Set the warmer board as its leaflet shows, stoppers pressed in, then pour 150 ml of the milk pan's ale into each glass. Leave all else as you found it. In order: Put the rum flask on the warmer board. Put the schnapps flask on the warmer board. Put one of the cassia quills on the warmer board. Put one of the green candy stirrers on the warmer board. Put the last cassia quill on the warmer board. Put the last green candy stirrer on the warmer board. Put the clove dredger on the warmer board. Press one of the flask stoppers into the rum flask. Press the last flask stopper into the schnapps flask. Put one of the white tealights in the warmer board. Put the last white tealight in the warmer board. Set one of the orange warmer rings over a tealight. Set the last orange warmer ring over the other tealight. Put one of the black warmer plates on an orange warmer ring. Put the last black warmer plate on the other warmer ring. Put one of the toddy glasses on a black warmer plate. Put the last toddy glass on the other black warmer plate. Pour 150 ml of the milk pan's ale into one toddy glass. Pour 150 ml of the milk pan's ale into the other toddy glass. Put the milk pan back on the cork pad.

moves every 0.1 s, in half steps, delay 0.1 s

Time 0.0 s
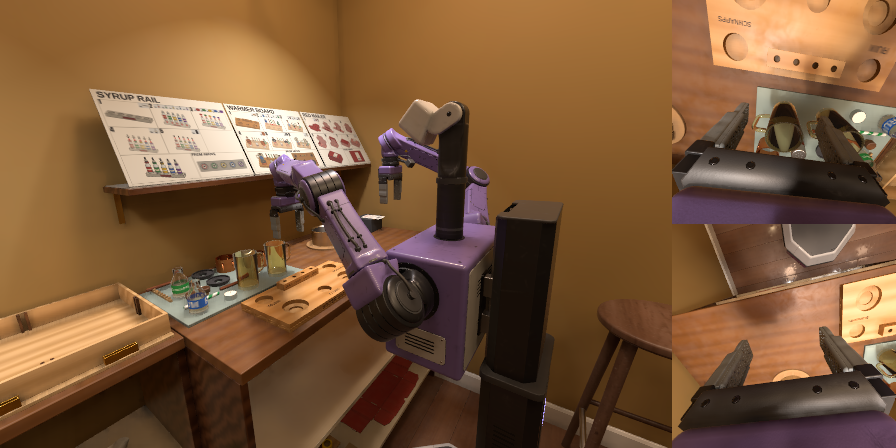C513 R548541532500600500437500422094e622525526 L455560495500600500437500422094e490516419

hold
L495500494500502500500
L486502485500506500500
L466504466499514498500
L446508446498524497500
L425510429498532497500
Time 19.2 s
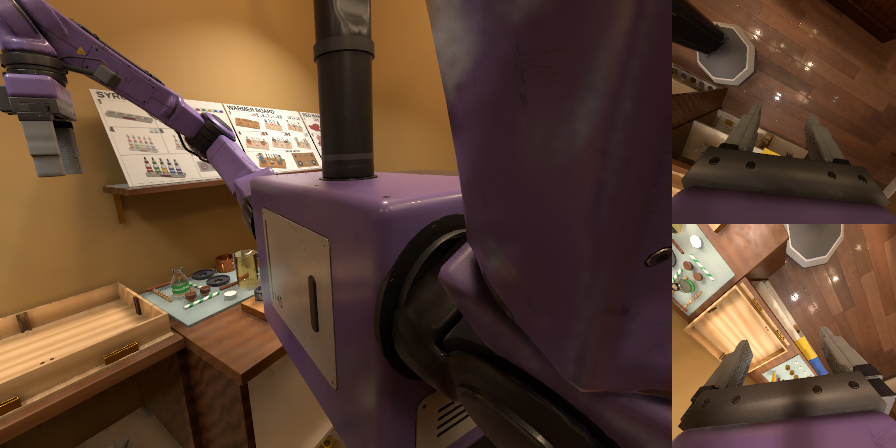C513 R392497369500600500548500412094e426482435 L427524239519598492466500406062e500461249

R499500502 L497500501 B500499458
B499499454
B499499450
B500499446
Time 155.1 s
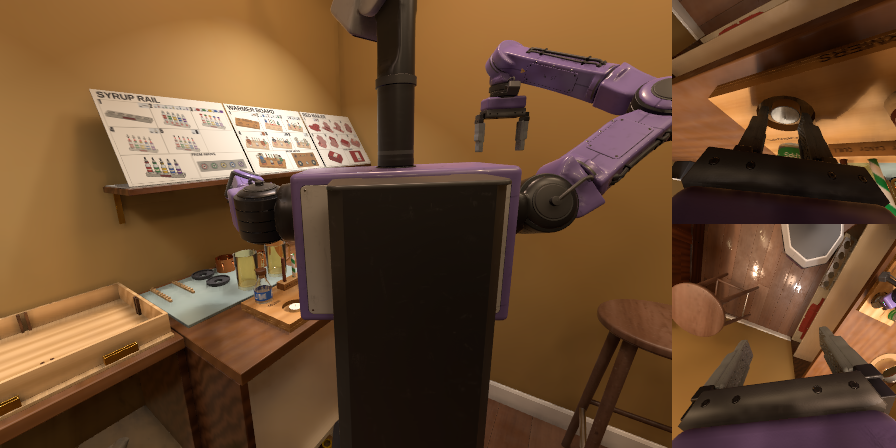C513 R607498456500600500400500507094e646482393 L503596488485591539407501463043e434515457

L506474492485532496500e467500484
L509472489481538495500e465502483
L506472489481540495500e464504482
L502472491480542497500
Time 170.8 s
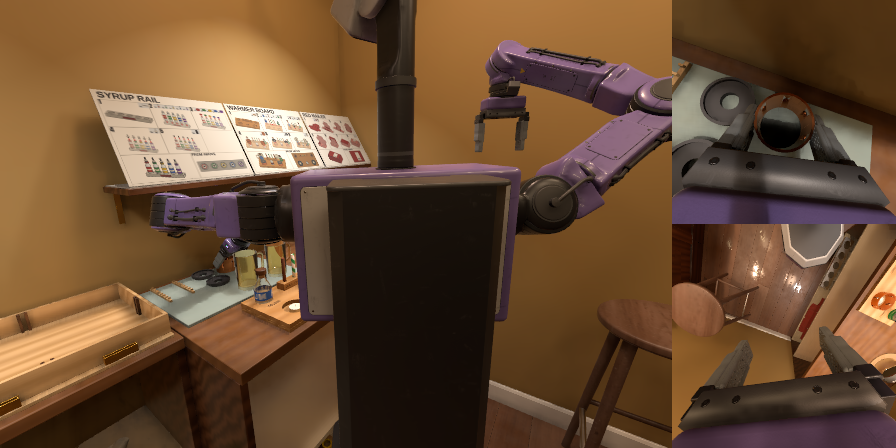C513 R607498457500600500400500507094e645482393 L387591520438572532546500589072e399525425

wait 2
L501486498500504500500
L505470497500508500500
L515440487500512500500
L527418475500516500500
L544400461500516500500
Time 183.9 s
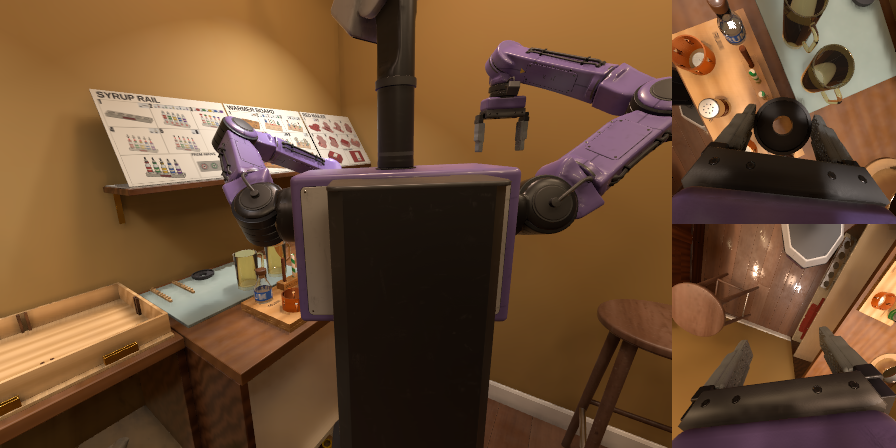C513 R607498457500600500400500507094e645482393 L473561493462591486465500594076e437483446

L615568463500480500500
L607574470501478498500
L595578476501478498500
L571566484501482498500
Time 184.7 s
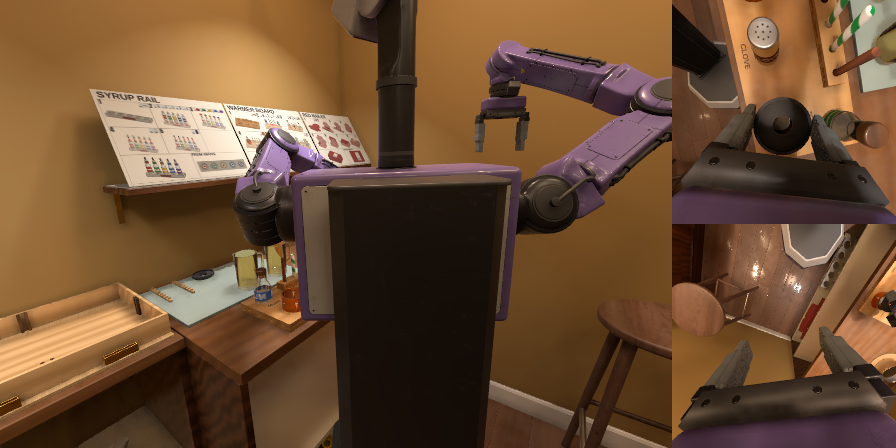C513 R608498457500600500400500507094e645482393 L502581485465591478447500585076e459490456

hold
L500500500
hold
hold
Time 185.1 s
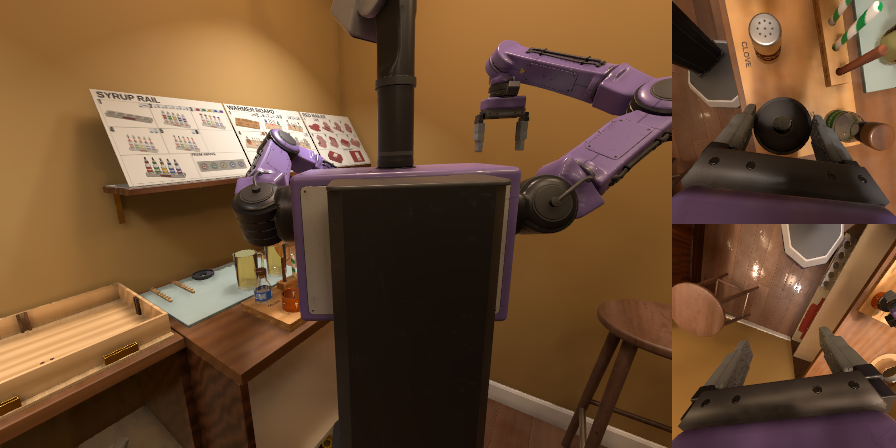C513 R607498457500600500400500507094e645482393 L502582485466591478447500584076e460491456

L500502500500500503500
L500504500e502508504
L500506500
L500508500
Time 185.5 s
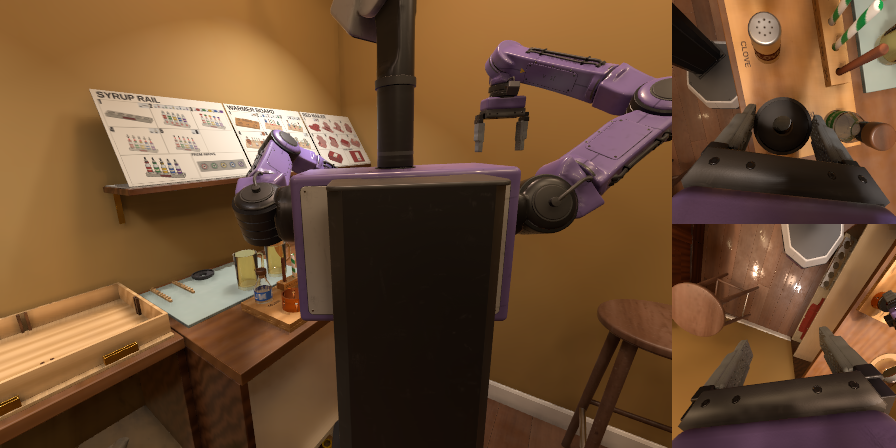C513 R607498457500600500400500507094e645482393 L502582485464591478447500585076e460491456

L500510500
L500510500
L500510500
L500508500
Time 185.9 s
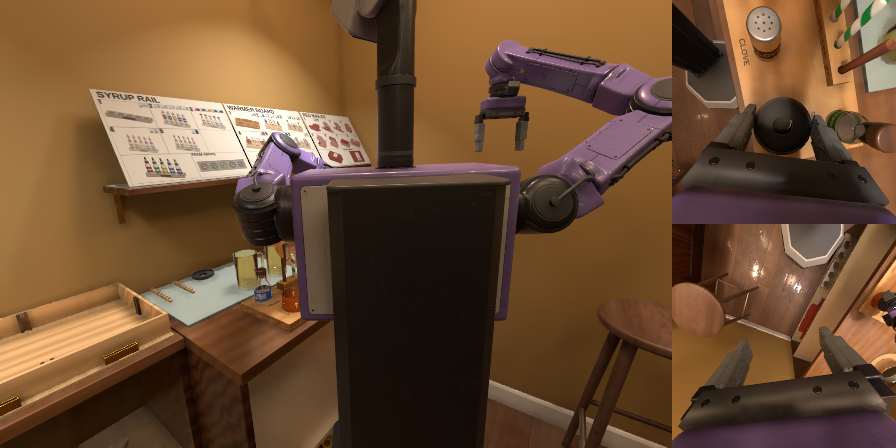C513 R607498457500600500400500507094e646482393 L502584485464591478447499585076e460493457

hold
hold
hold
L500502500500500500512
hold
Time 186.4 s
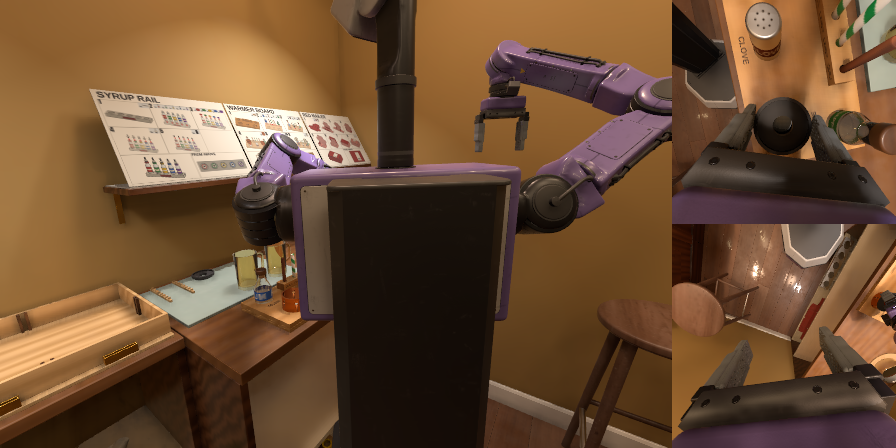C513 R607498457500600500400500507094e646482393 L502585485465591478446499584076e460493457

hold
L498500499
L500492500499500502500
L503478502
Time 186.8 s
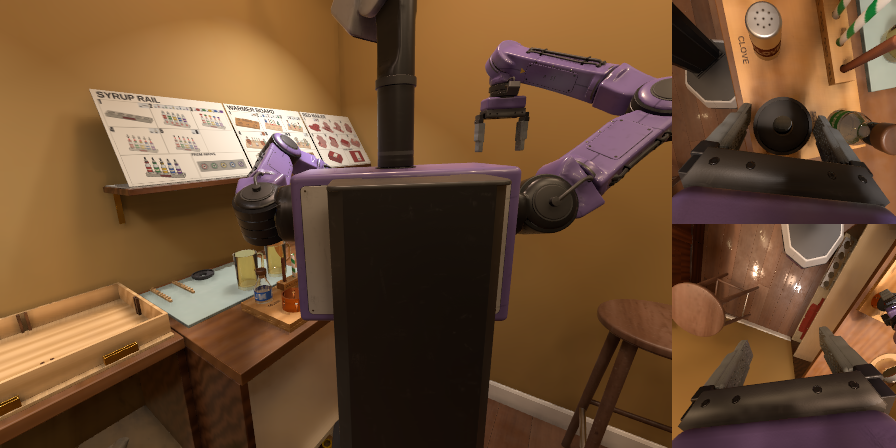C513 R607498457500600500400500507094e646482393 L502585485464591478447499584088e460493457

L505464504496498505500
L505454504495498506500
L490448503494498508500
L462446503495500506500e480476487
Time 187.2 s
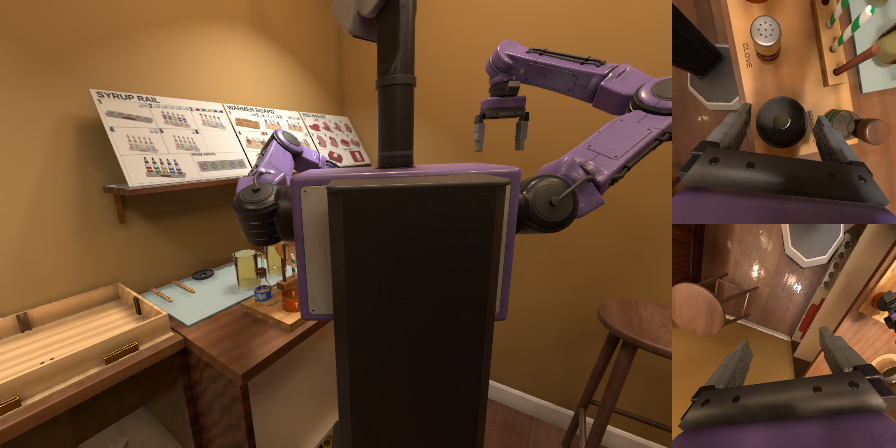C513 R607498457500600500400500507094e646482393 L502579486462589476446500584088e462491456

L429448506495502506500e454474484
L400452511495504506500e434474481
L382456517495504506500e428476479
L373464523495504506500e424482476
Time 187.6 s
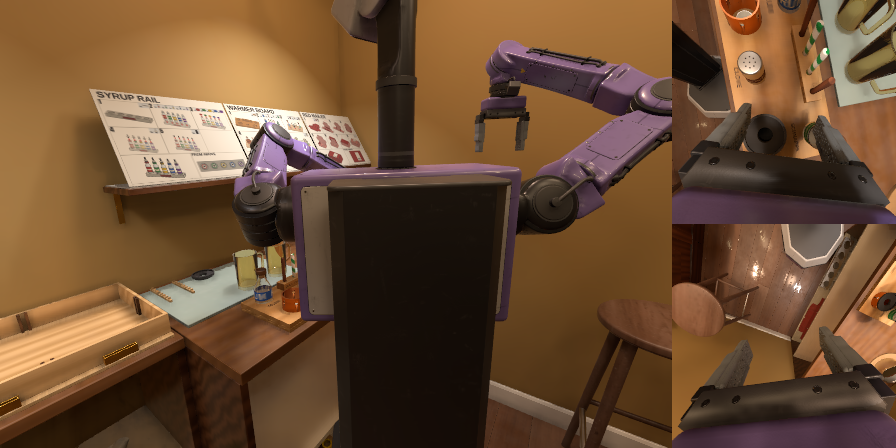C513 R608497457500600500400500507094e645482393 L491571487459587474447500585088e456487454

L369470524497504508500e427490476
L368476529497504508500e429498477
L367480530497506508500e432504477
L367486530495506506500e435510479
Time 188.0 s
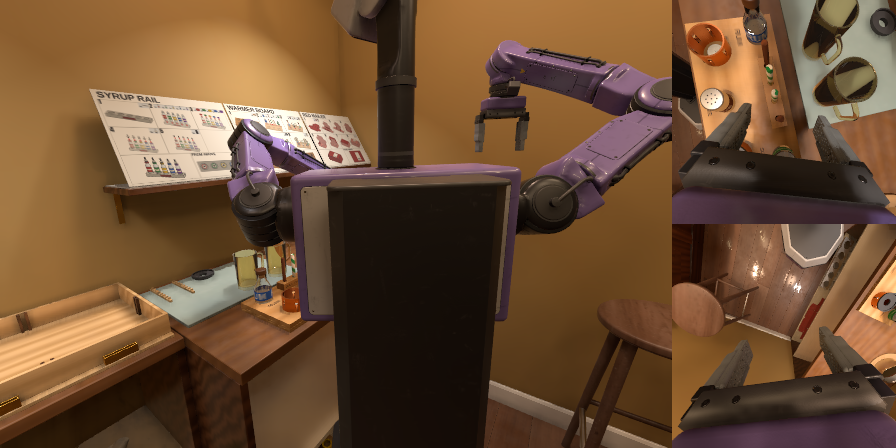C513 R608498457500600500400500507094e645482393 L469566492455585473449500586088e443484450

L367492530497506508500e439514480
L365496529497506508500e441518482
L365502529497506508500e444524484
L364506528497506508500e448528485
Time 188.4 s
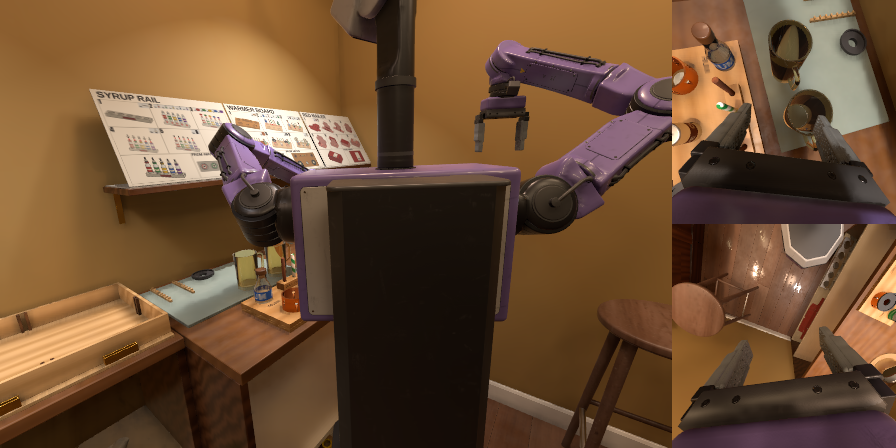C513 R607498457500600500400500507094e645482393 L447564497452583473452500588088e432486446

L365514526497506508500e451532487
L366520525495506509500e456536488
L366526522497506510500e457540489
L367532518497506510500e461544492
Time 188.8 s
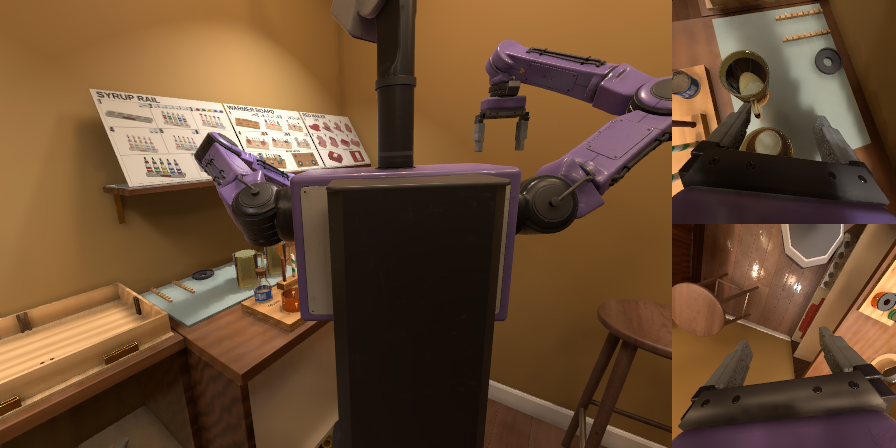C513 R607497457500600500400500507094e645482393 L424567501448581472454501589088e424492444

L369538514497506510500e463546492
L369544512497506510500
L371550508497508510500
L374554505497508510500
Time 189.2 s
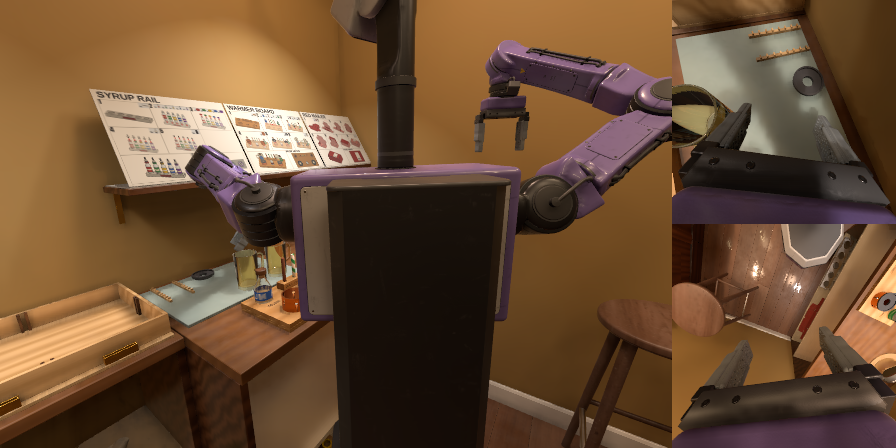C513 R607498457500600500400500507094e645482393 L402573504442577472457500590088e418499443

L379556502498508509500
L386556500498506509500e482548496
L404550496497506508500e487544500
L428540497e491536498
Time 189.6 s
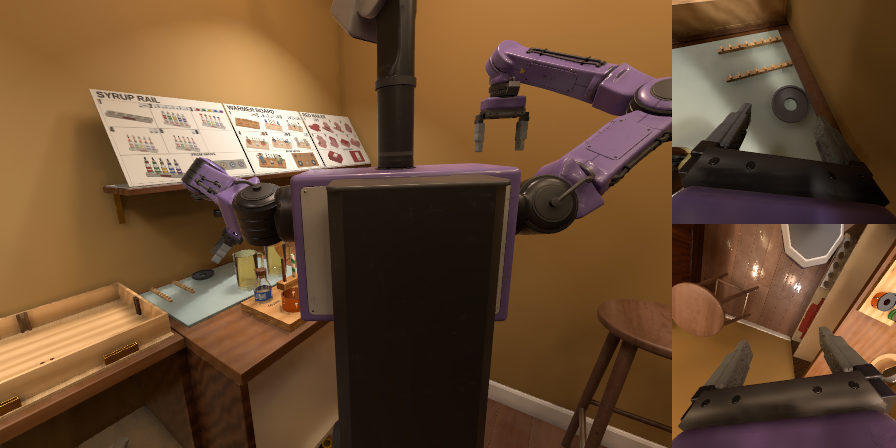C513 R607498457500600500400500507094e645482393 L382582504438574473460501592088e414507442

L456526498499504504500
hold
hold
hold
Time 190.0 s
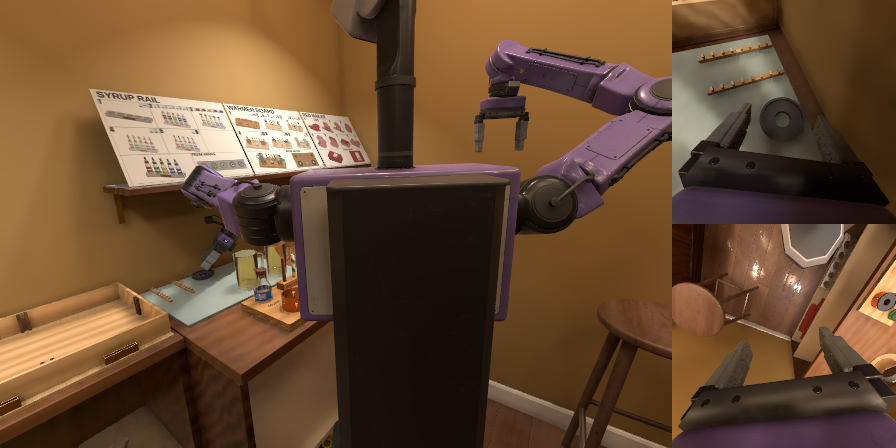C513 R607498457500600500400500507094e645482393 L375586504436572473462501592088e413511443

L500500500
hold
L498502499
L496510499
L491520495
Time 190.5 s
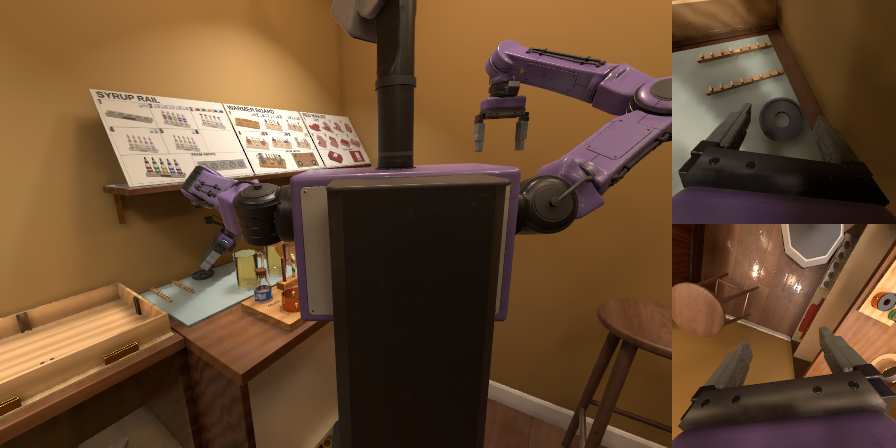C513 R607498457500600500400500507094e645482393 L374587504436572473462500593088e413511442

L484534495
L479544491
L481542492
L485532493
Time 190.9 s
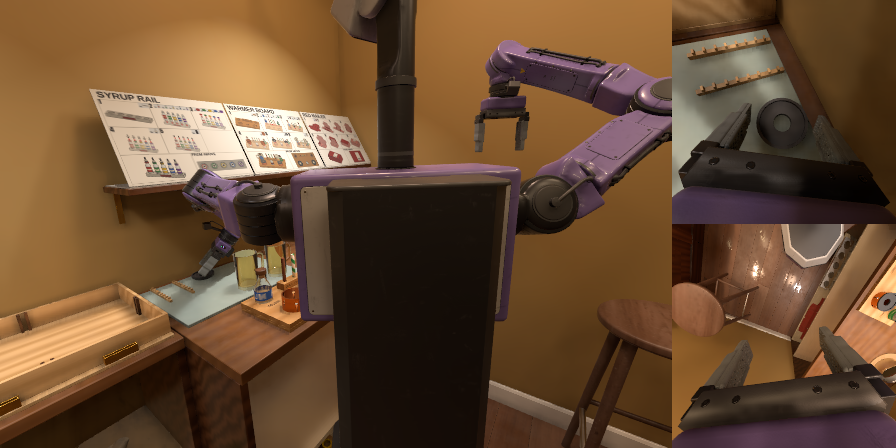C513 R607498457500600500400500507094e645482393 L372592503436572473462500592088e413514443

L492518497
hold
L498502499
L500500500500500500476
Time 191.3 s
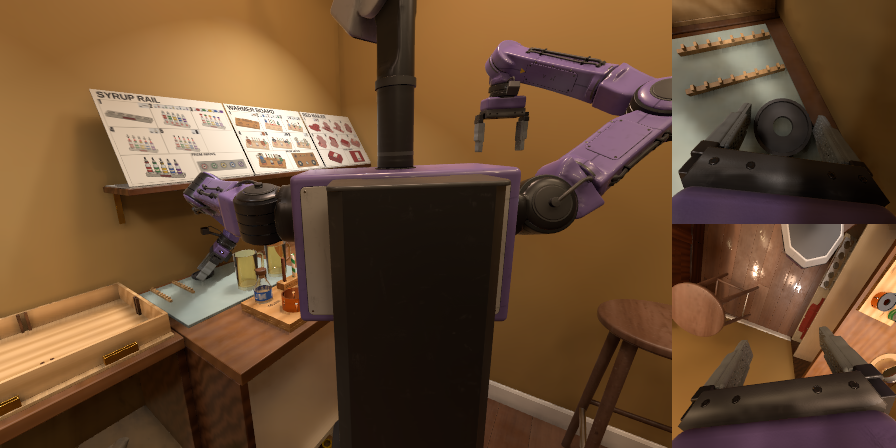C513 R607498457500600500400500507094e645482393 L370596502436572473462500593088e414516444

hold
hold
L500500500
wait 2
L500490500500496500500
L502480494500492500500
